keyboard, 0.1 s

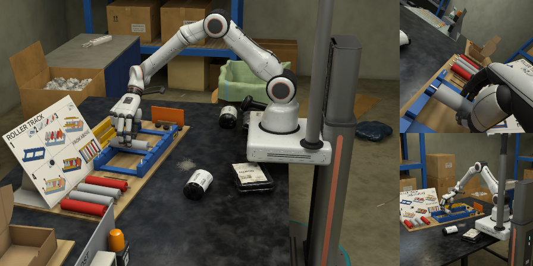R -289 874 1808, -5 98 -21, -29 -22 -93, 33, tips 21 40 177, 34 94 178, 9 95 177, -15 60 80, -31 59 72. Base. Camera 977, 0 42 91, 100 0 0

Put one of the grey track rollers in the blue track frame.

> f2 x15
